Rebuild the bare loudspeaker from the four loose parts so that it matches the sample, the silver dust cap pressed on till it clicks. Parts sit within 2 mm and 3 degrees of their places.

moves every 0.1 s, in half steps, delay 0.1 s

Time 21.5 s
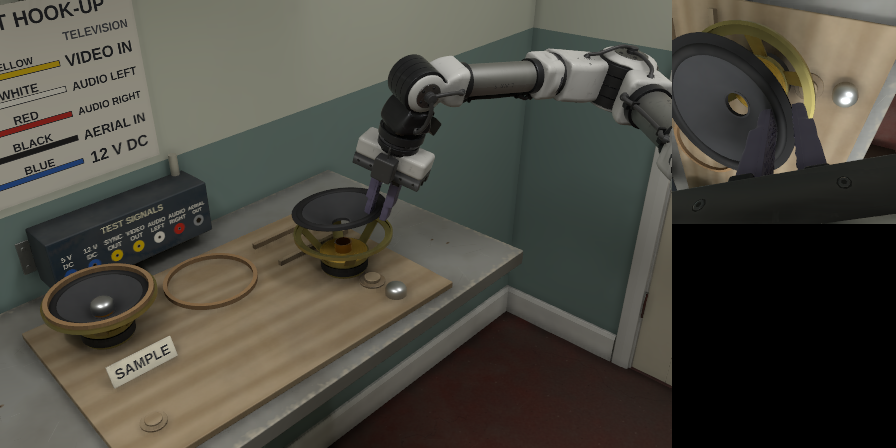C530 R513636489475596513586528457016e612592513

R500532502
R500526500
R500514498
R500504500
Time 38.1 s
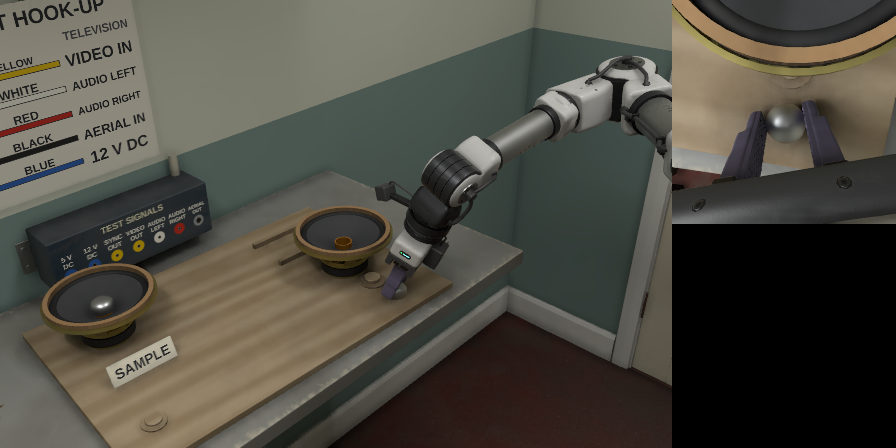C530 R518664476466592518546500589034e615596514

R498410502500502500500
R493398507500504498500
R485394514500504498500
R478398521500504500500
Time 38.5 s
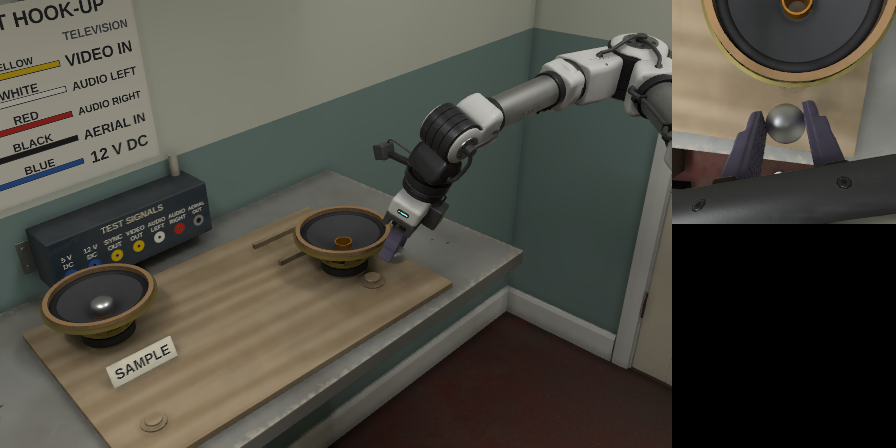C530 R517644478466592518548500588034e616587513

R462416539500504500500
R448444554500504500500
R437492564500504500500
R435534564502504502500
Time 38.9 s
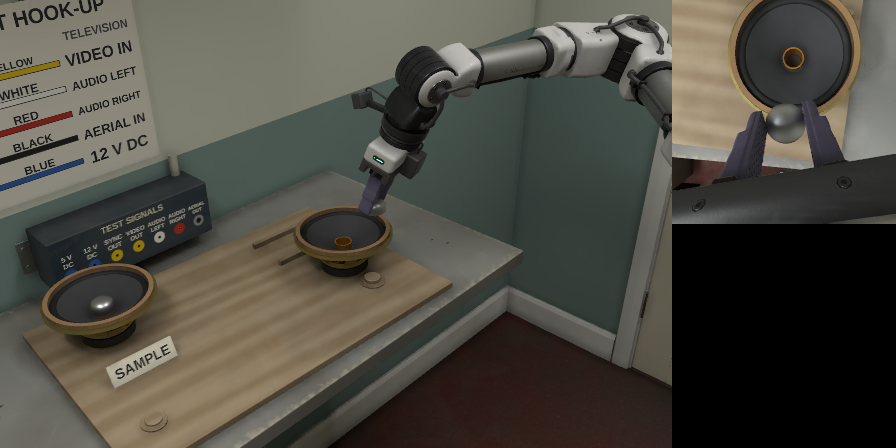C530 R510630485467593519550500587033e612580511

R444562557502504502500
R459574545500504502500
R475570527
R489556511
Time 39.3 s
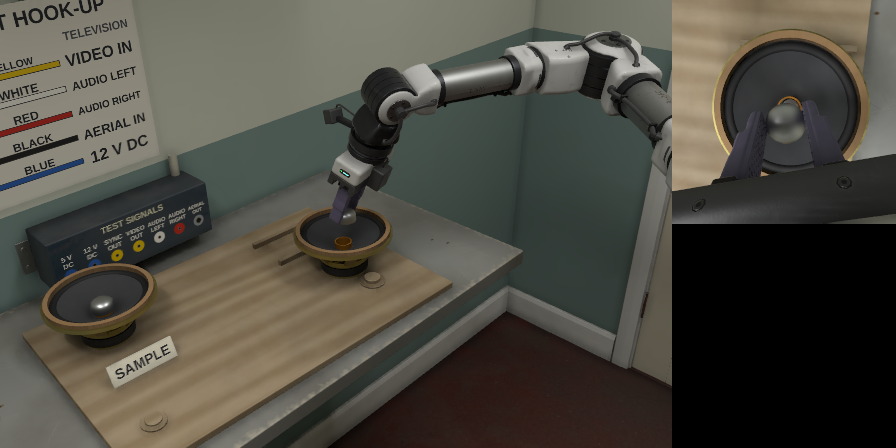C530 R498642497467592520553500585034e605586512

R498532502
hold
hold
hold
R500504500
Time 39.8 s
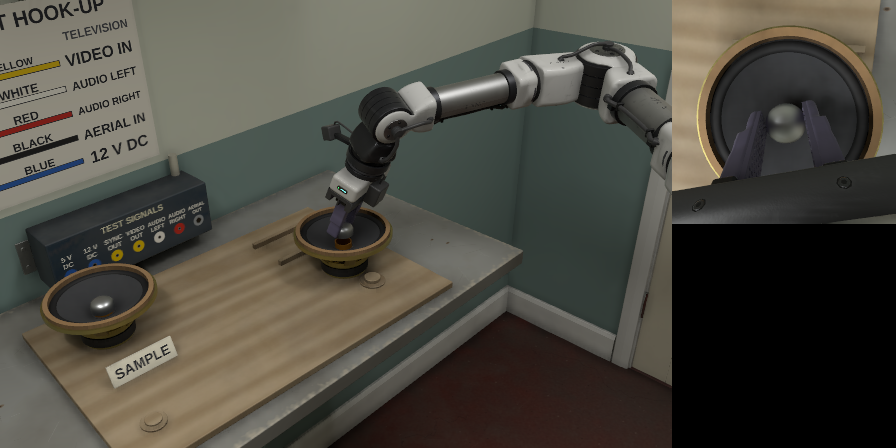C530 R497647498467592520553500585034e604590512

R500508500
R500510500
R500510502
R500510500
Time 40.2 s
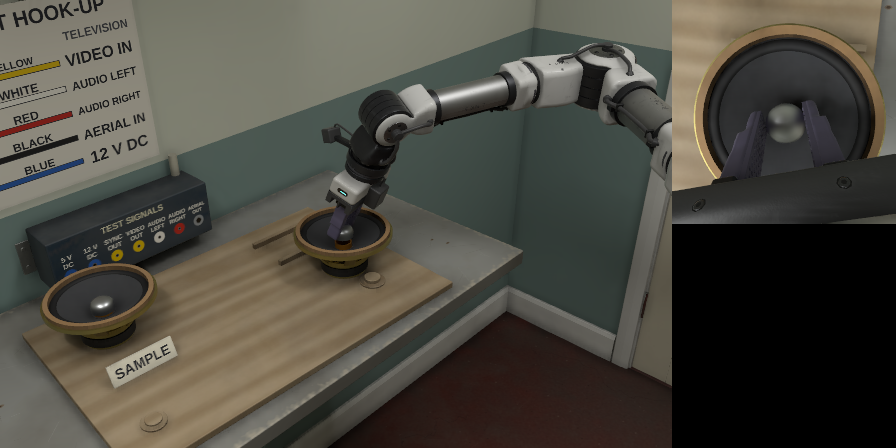C530 R497649498467592520553500585034e604590512

R500510500
R500512500
R500512500
R500512500
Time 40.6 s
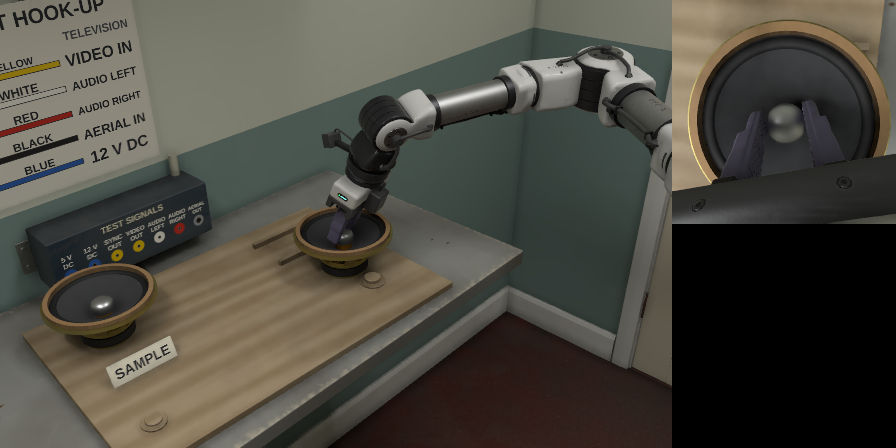C530 R497650498467592520553500585034e604591512

R500510500
R500500500
hold
hold
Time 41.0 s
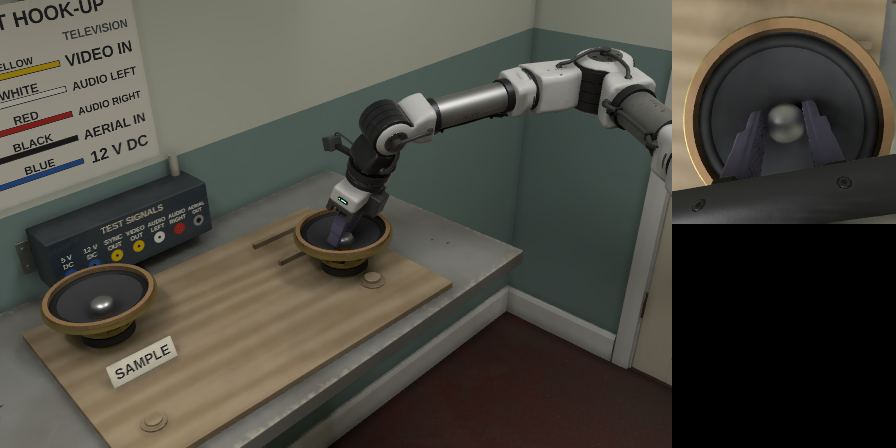C530 R497652498467592520553500585034e604592512

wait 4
R500502500
R500506500
R500508500
R500512500
R500516500500500498500
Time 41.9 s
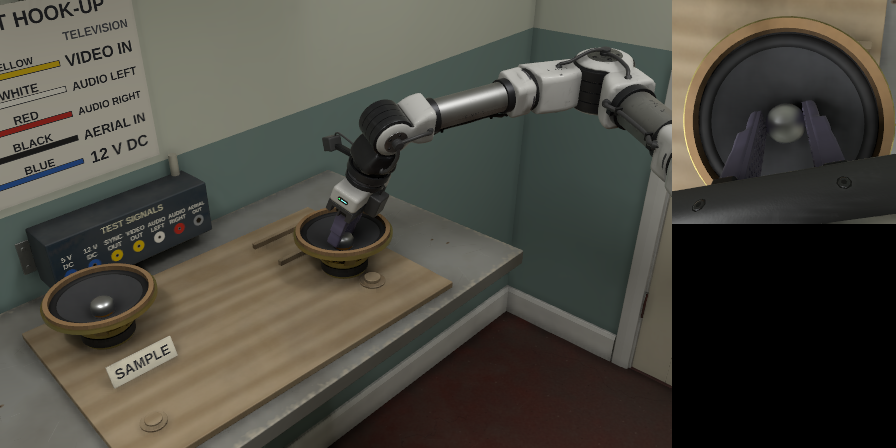C530 R497652498467592520553500585034e604592512

R500518500
R500502500500500500500
hold
hold
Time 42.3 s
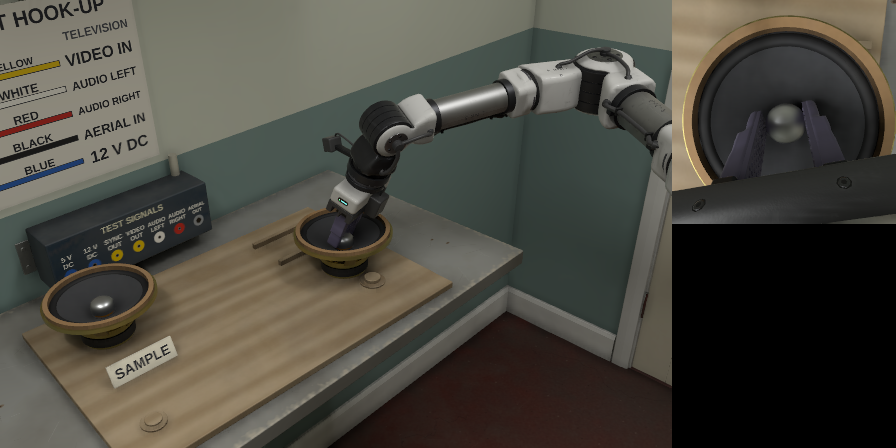C530 R497652498467592520553500585034e604592512

hold
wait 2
R500502500500500498510
R500502500500500498506
hold
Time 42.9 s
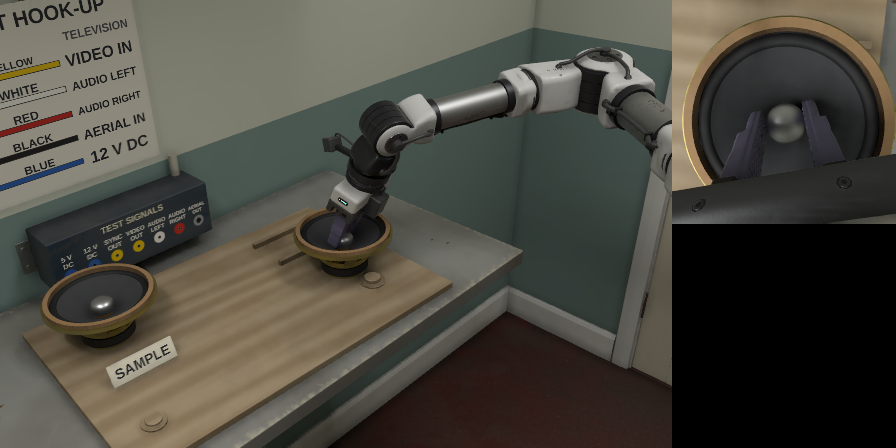C530 R497652498467592520553500585034e603592512

hold
hold
hold
R500498500
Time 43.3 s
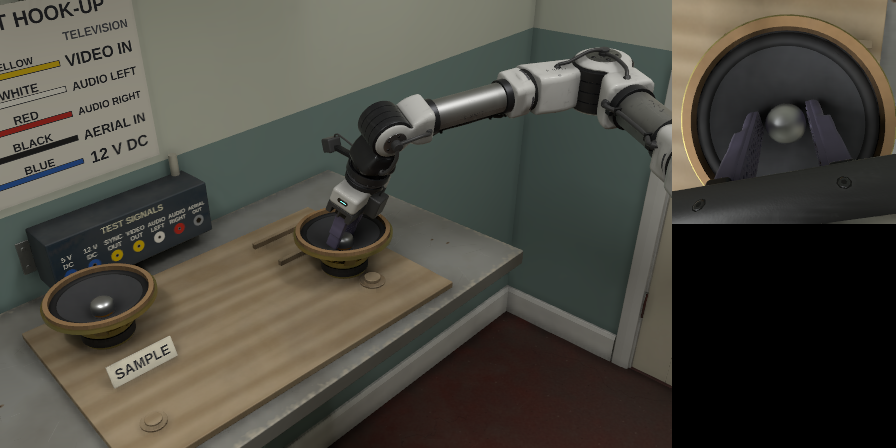C530 R497653498467592520553500585040e603592512

R500484500
R500468500
R502454500
R502448498
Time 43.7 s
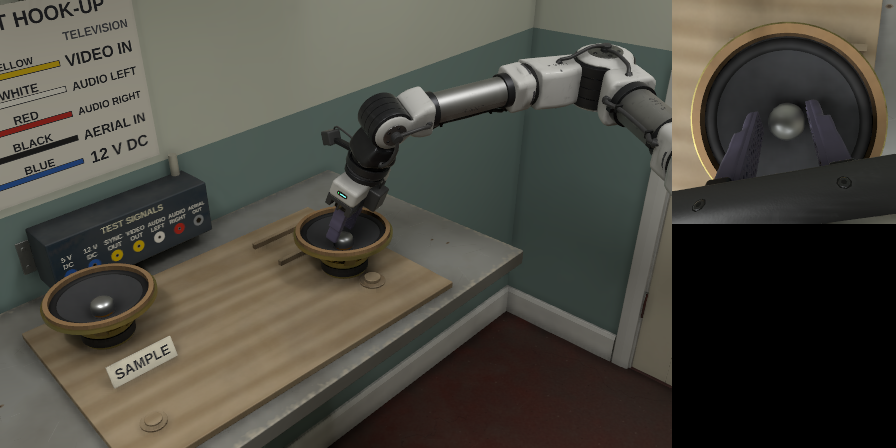C530 R497648498467592520553500585040e603590512

R504452498
R504462498
R504478498
hold
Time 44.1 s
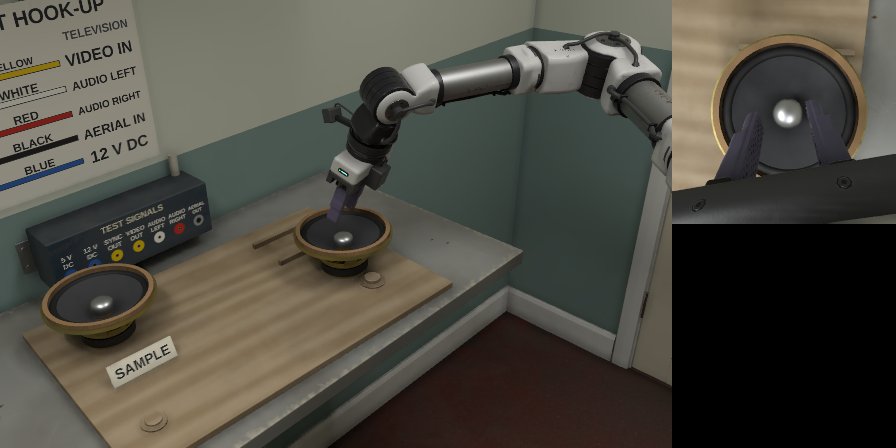C530 R498639497467592521553500585040e604586512

hold
hold
R507480495500500500540
R521458488500500500540
R539442475500500500540
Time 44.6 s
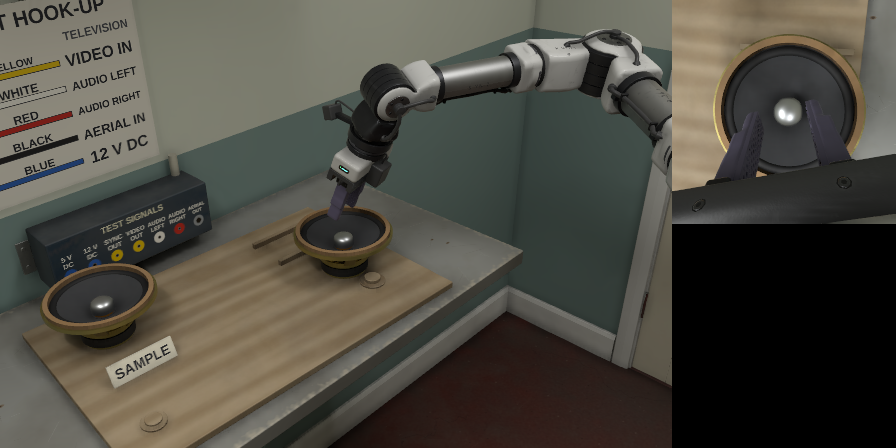C530 R498638497467592520553500585040e605584511

R553440468500500500540
R558446465500500500540
R556456465500500500533
R547466470
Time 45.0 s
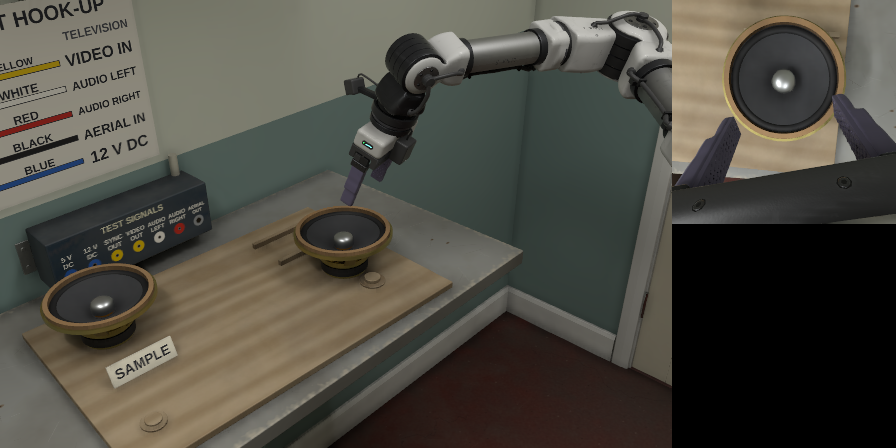C530 R507627492467592521553500585084e613578510

R536476478
R519488488
hold
R500500500
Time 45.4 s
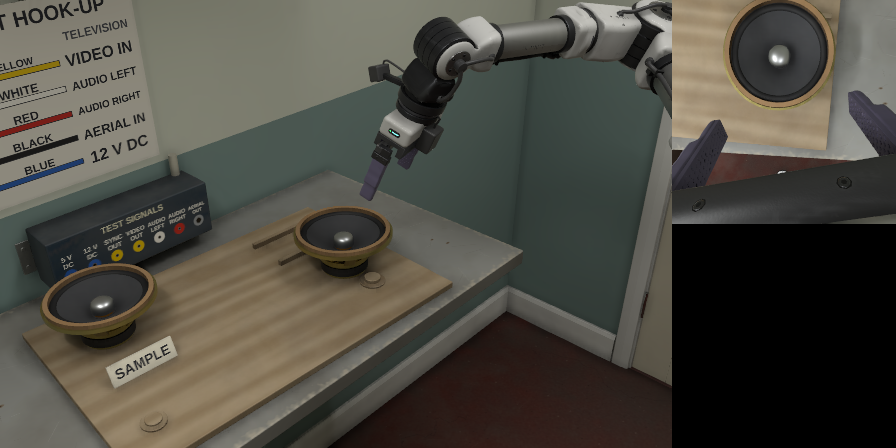C530 R516620486467592521553500585110e619574510

hold
hold
hold
hold
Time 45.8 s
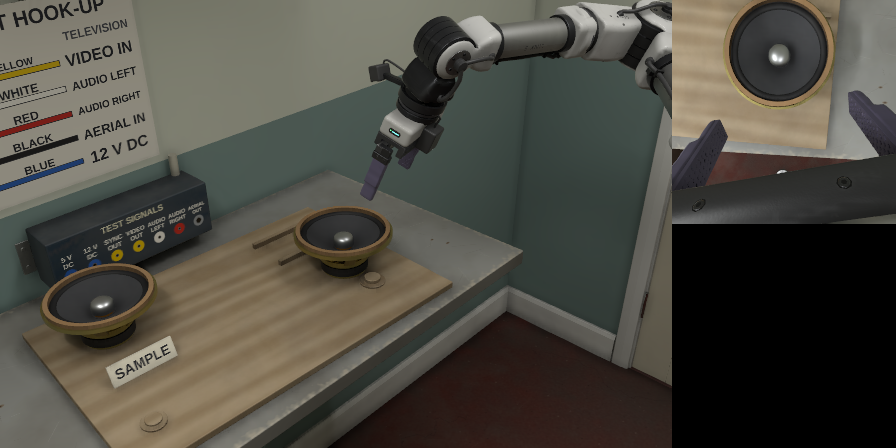C530 R517620486467592521553500585110e619574510

hold
hold
hold
hold
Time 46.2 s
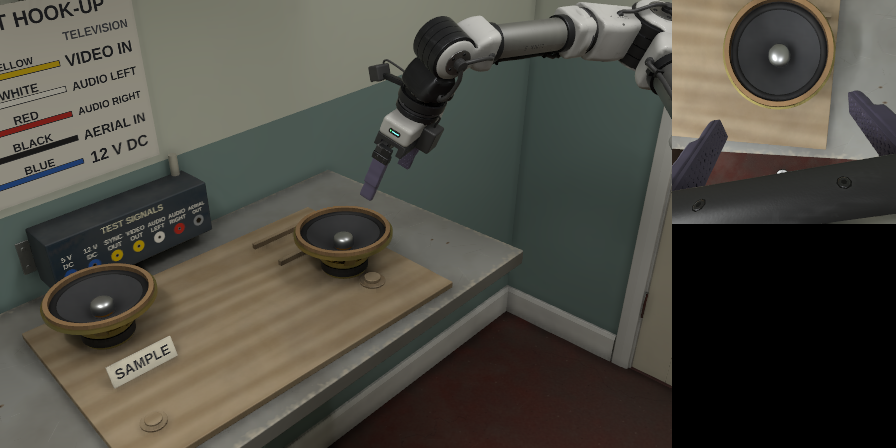C530 R516620486467592521553500585110e619574510

done
